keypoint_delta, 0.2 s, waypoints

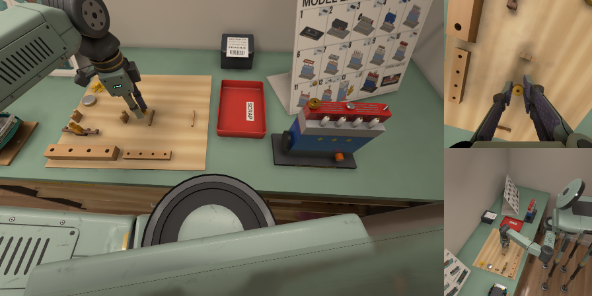R -246 394 346, 0 100 0, -32 0 95, 21. Base. Head -8 61. Camera 449, 0 88 48, 100 0 0

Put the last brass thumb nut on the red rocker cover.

R500497500494500520507500480 B500500500
